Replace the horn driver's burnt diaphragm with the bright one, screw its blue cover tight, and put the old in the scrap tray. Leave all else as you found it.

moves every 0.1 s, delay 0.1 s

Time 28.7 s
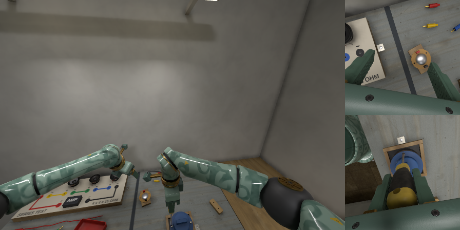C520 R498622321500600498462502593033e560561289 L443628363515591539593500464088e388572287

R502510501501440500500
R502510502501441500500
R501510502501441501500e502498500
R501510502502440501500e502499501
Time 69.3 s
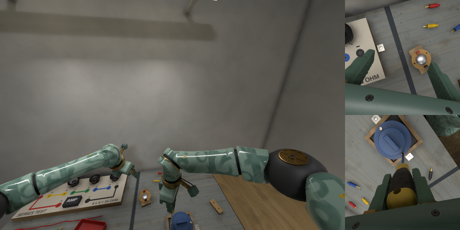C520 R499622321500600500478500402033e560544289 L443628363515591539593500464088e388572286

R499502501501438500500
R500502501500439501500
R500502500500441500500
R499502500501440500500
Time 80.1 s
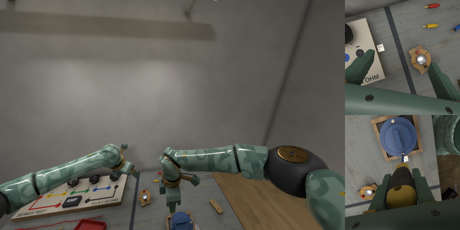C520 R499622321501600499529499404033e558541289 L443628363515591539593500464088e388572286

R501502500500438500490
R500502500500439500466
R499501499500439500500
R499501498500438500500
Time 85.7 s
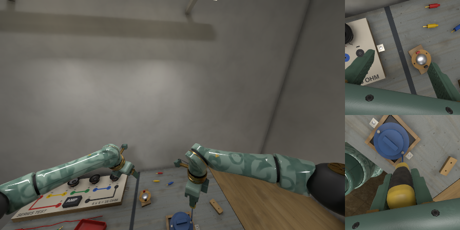C520 R521620324498600501542500591029e582551286 L443628363515591539593500464088e388572286

R499505501
R500503500
R500503500
R500504499
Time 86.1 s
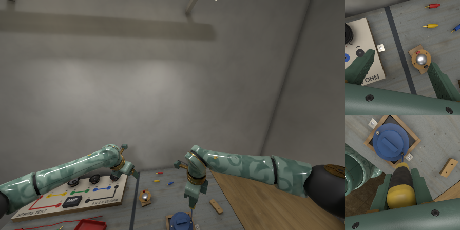C520 R521622325498600501542500591029e581552286 L443628363515591539593500464088e388572286

R500504499
R500504500500496500500
R500504500500476500500
R500504500500453500500
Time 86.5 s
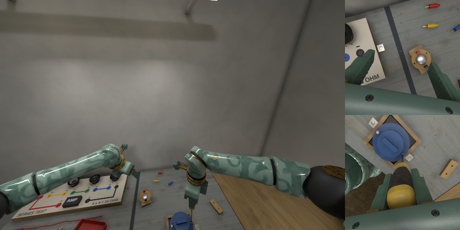C520 R520623325498600501528500596029e581552286 L443628363515591539593500464088e388572287

R501504500500442500500
R500504500500440500500
R500503500500441500500
R500503500500440500500
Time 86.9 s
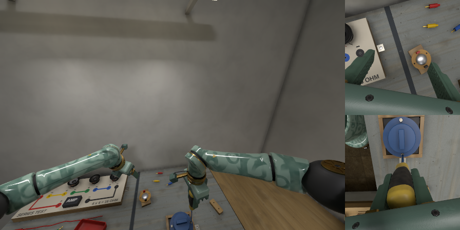C520 R520623325498600499454500589029e580549287 L443628363515591539593500464088e388572286

R500503500500441500500
R499503500501441500500
R499503500501440500500
R499503500501441500500
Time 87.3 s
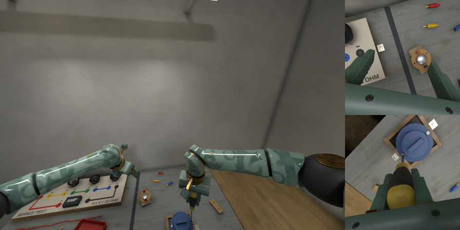C520 R520623325499600497402500520029e577546287 L443628363515591539593500464088e388572286

R500503500500441500500
R500503500500441500500
R500502500500440500500
R500502500501440500500
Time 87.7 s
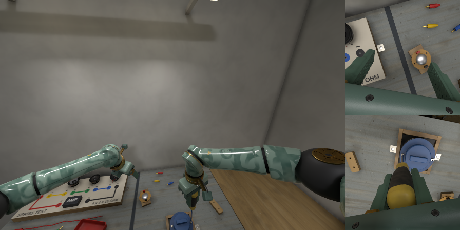C520 R520623325502600497422500437029e575543288 L443628363515591539593500464088e388572286

R500502500501440501500
R500502500500441500500
R499502500500441500500
R500502500500440500500
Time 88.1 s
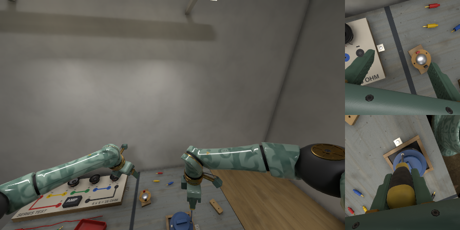C520 R520623325503600499500499400029e574540288 L443628363515591539593500464088e388572286

R500502499500440501500
R500502500500441501500
R500502500500440500500
R500502499500440500500
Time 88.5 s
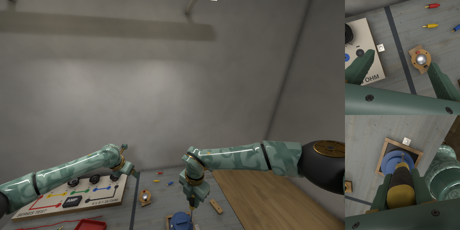C520 R520623325502600501577499437029e574538288 L443628363515591539593500464088e388572286

R500502500500440500500
R500502500500444500500
R500502500500465500500
R500503500500488501500
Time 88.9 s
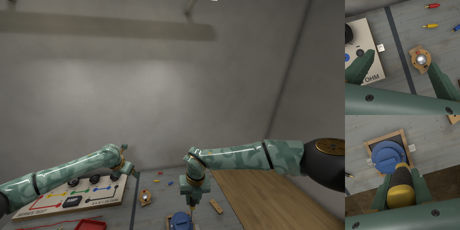C520 R520623325500600502599500514029e574537287 L443628363515591539593500464088e388572286

hold
hold
R500500499
R500499499501504500500
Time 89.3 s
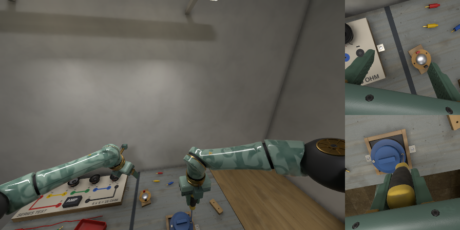C520 R521623325500600502598500519029e575536287 L443628363515591539593500464088e388572286

R500498500500525500500
R499498500500547500500
R499499500501556501500
R500500500501558501500
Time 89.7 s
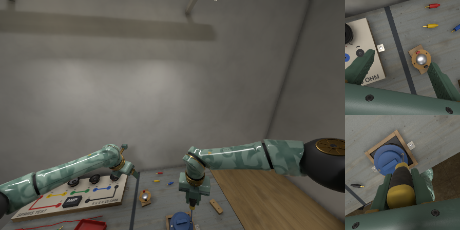C520 R520623324501600502593499462029e574537287 L443628363515591539593500464088e388572286

R500500500501560501500
R499499500500559501500
R499499500501559501500
R500500500501559501500
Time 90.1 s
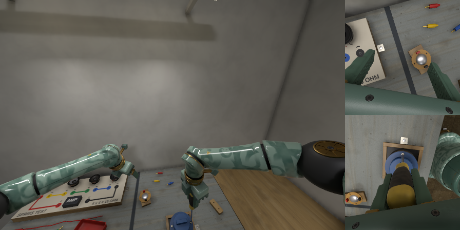C520 R520623325502600500539499408029e574538287 L443628363515591539593500464088e388572286

R500500500501559501500
R500500500501559501500
R500500500501559501500
R500500500500558501500
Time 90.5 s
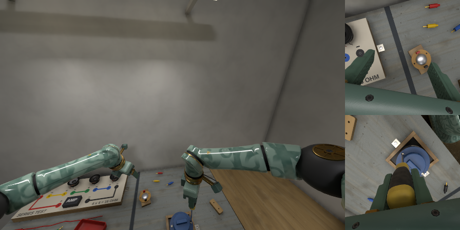C520 R520623325502600499453500412029e574540288 L443628363515591539593500464088e388572286

R500500500500559501500
R500500500501559500500
R500500500501559500500
R500500500500558501500
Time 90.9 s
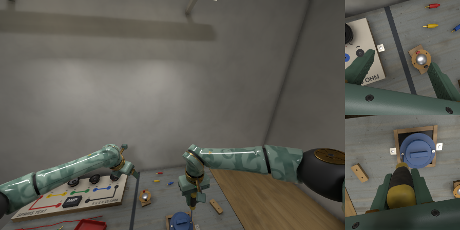C520 R520623325500600497400500491029e576543287 L443628363515591539593500464088e388572286

R500500500500560501500
R500500500501560501500
R500500499501559500500
R500500500500559501500
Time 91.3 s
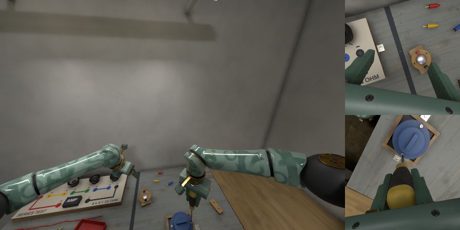C520 R520623325498600498423500564029e578546287 L443628363515591539593500464088e388572286

R501500500500560501500
R500500499500559501500
R500501499500559500500
R500502499500551500500
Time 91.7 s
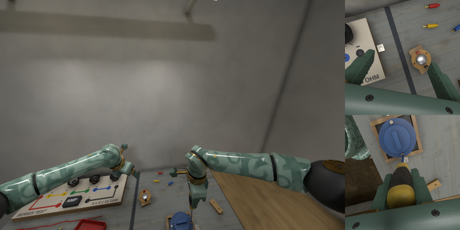C520 R521623325497600500502500600029e580549286 L443628363515591539593500464088e388572286

R500503500500510500500
R500504500500466500500
R500504500500445500500
R500503500500440500500
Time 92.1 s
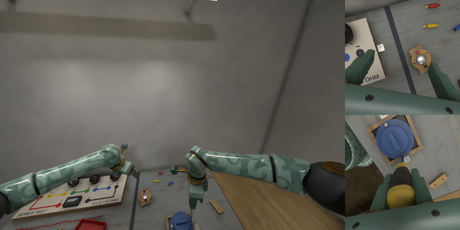C520 R521623325497600499487500599029e580549287 L443628363515591539593500464088e388572286

R500503500500439500500
R500503500501439500500
R500503500501440500500
R499503500501440500500
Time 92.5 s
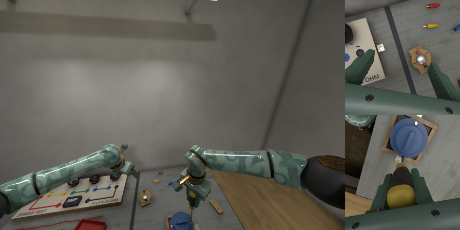C520 R521623325498600498414500552029e578546287 L443628363515591539593500464088e388572286

R499503500501440500500
R499503500501439500500
R499503500500439500500
R499503500500439500500
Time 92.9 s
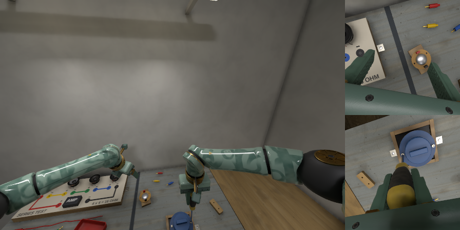C520 R520623325501600497406500466029e575543288 L443628363515591539593500464088e388572286

R500503500500440500500
R500503500501439501500
R500503500500439501500
R499503500500439500500
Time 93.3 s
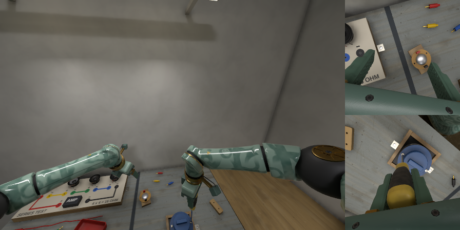C520 R520623325503600499467500406029e574540288 L443628363515591539593500464088e388572286

R499503500501439500500
R500503500500440501500
R500503500500440501500
R500503500500440500500
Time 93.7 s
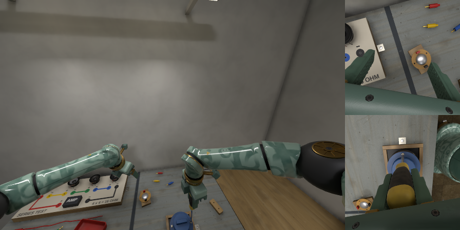C520 R520623325502600501542499409029e573538288 L443628363515591539593500464088e388572286

R500503500500439500500
R500503500500440500500
R500503500500439500500
R501503500500443501500
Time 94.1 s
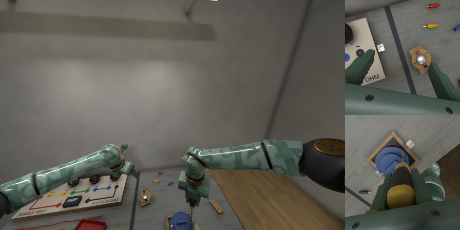C520 R520623325501600502597499477029e574537287 L443628363515591539593500464088e388572286

R501503500500465501500
hold
R499503500501497500500
hold
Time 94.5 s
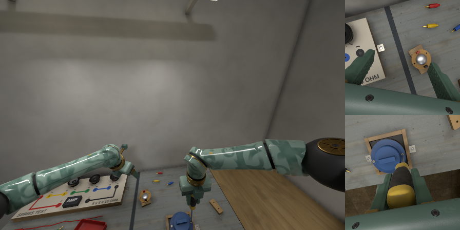C520 R521623325499600502598500518029e575536287 L443628363515591539593500464088e388572286

hold
R500500500
R500498500500504500500
R500498500500524500500
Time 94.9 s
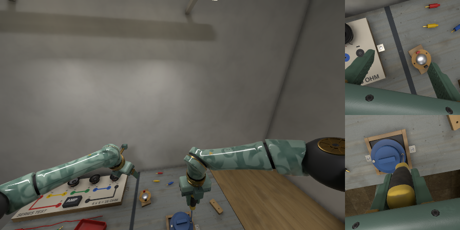C520 R521623324500600502599500516029e575536287 L443628363515591539593500464088e388572286

R499498500501546500500
R499499499501557501500
R500500499500559501500
R500500500500558501500
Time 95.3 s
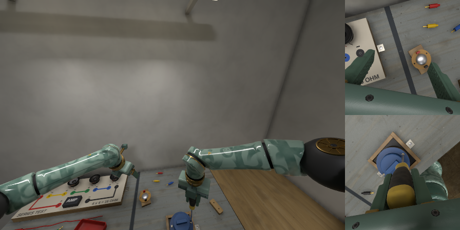C520 R520623324502600502582500442029e574537287 L443628363515591539593500464088e388572286

R500499500500559501500
R499499500501559501500
R499500500501559501500
R500500500500559501500
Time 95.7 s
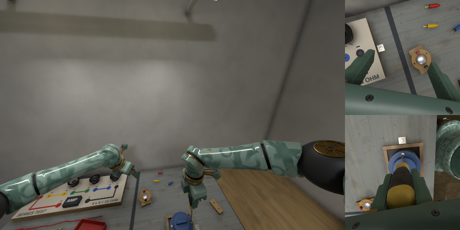C520 R520622324503600500518500402029e574538287 L443628363515591539593500464088e388572286

R500500500500559501500
R500500500501559501500
R500500500501559501500
R500500500501559501500
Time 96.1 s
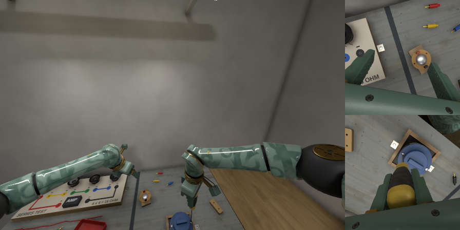C520 R520622325502600498435500424029e574540288 L443628363515591539593500464088e388572286

R500500501500559501500
R500500501500559501500
R500500500501559500500
R500500500501559500500
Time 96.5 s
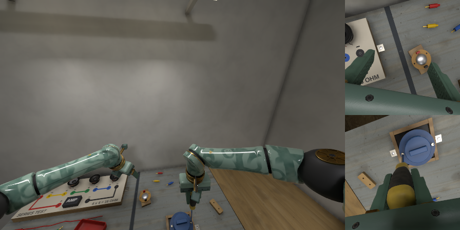C520 R520622325500600497400500503029e576543287 L443628363515591539593500464088e388572286

R500500500500559501500
R500500500500559501500
R500500499500558501500
R500500499500559501500
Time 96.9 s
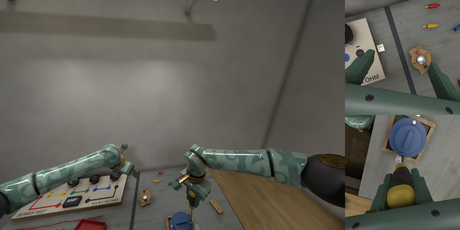C520 R520622325498600499448500586029e579547287 L443628363515591539593500464088e388572286

R500500499500559501500
R500501499500559500500
R500502499500551500500
R500503500500510501500
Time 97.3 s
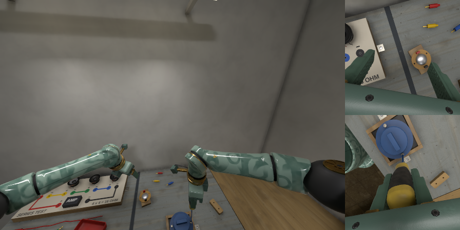C520 R520623325498600501522500598029e580549286 L443628363515591539593500464088e388572286

R500503500500466501500
R500504500500444500500
R499504500501440500500
R499503500501439500500
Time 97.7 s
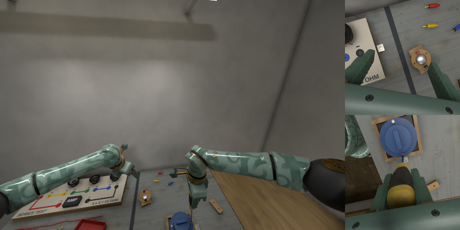C520 R521623325497600499465500594029e580548287 L443628363515591539593500464088e388572286

R500502500501439500500
R500502501500440500500
R499502501501441500500
R499502500501440500500
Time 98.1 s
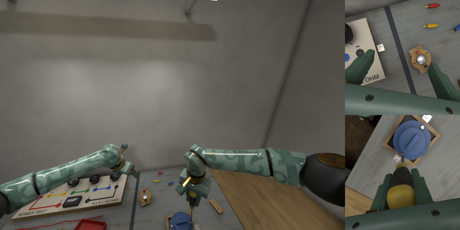C520 R521623325499600497409500542029e578545287 L443628363515591539593500464088e388572286

R499502500501439500500
R500502500501439500500
R500502500501439500500
R499502500501440500500
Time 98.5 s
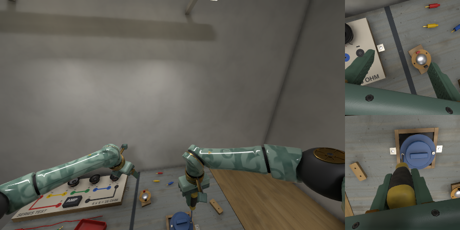C520 R520623325501600497411500455029e575542288 L443628363515591539593500464088e388572286

R499502500501440500500
R499502501500439500500
R500502501500440501500
R500502500501440501500
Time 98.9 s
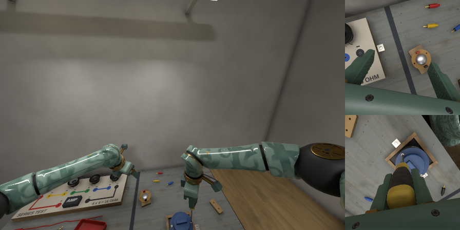C520 R520623325503600499488499401029e573539288 L443628363515591539593500464088e388572286

R500502500501439501500
R500502500500439500500
R499502500500439500500
R500502500500440500500
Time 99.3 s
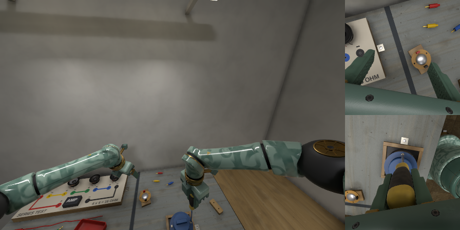C520 R520623325502600501562500422029e574538288 L443628363515591539593500464088e388572286

R500502500500440501500
R500502500500440501500
R500502500500444500500
R500502500501464500500
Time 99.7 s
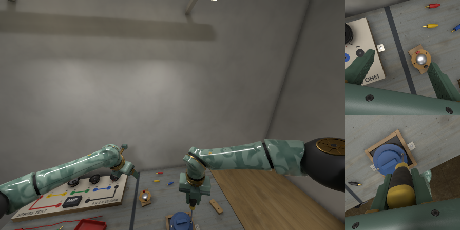C520 R520623325500600502600500498029e574536287 L443628363515591539593500464088e388572286

hold
R500502500500497501500
hold
hold
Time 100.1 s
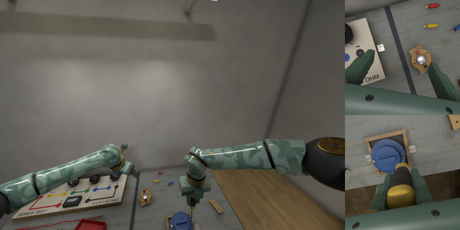C520 R521623325499600502598500518029e575536287 L443628363515591539593500464088e388572286

R499500500
R499499500501503500500
R499498500500524500500
R500498500500547501500
R500499499501556501500
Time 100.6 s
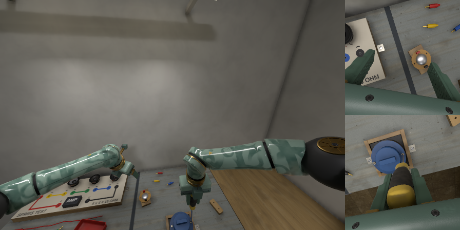C520 R520622324500600502600500494029e574536287 L443628363515591539593500464088e388572286

R500499499501559501500
R499500500500559501500
R499500500500559501500
R499499500500560501500
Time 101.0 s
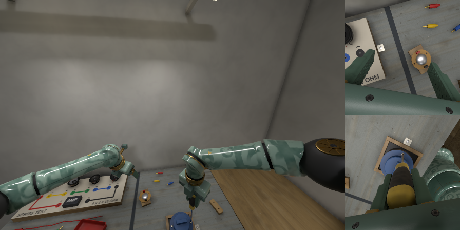C520 R520622324502600501559500419029e574537287 L443628363515591539593500464088e388572286

R499499500501560501500
R500500500501560501500
R500500501501559501500
R500500501500558501500
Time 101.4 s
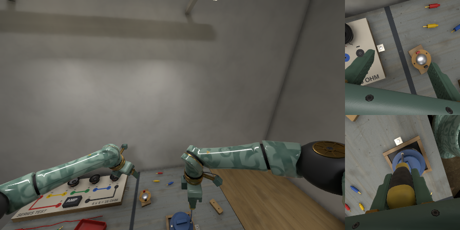C520 R520622324503600499484500401029e574539288 L443628363515591539593500464088e388572286

R500500501501558501500
R500500500501559501500
R500500500501560501500
R500500500501560501500
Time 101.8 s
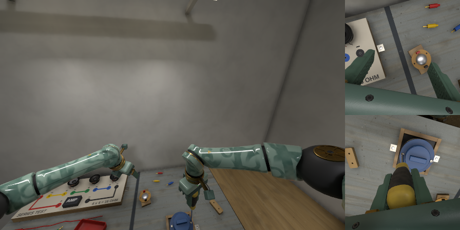C520 R520622325501600497409500459029e575542287 L443628363515591539593500464088e388572286

R500500500500559501500
R500500500500559501500
R500500500500560500500
R500500500500560500500
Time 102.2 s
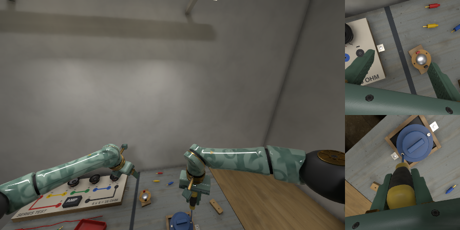C520 R521622325498600498411500546029e578544287 L443628363515591539593500464088e388572286

R500500499500559501500
R500500499500558501500
R500500499500559501500
R500501499500560500500
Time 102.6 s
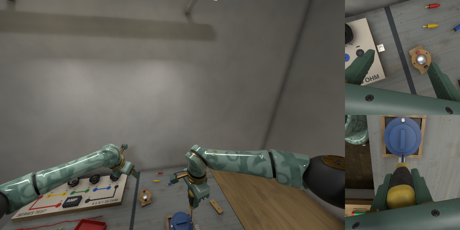C520 R521622325497600499468500595029e579547287 L443628363515591539593500464088e388572286

R500502499500552500500
R500503500500510501500
R500504500500466501500
R500503500500444500500
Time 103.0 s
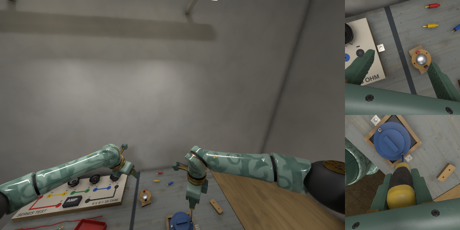C520 R521623325497600501527500596029e581549286 L443628363515591539593500464088e388572286

R500503500501440500500
R500503500501440500500
R499503500501440500500
R499503501501439499500
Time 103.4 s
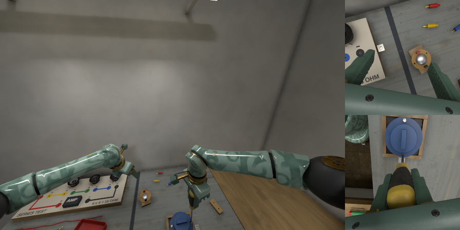C520 R521623325497600498436500577029e578546287 L443628363515591539593500464088e388572286

R499503501501440500500
R500503500501439500500
R500503500501440500500
R500503501501440500500
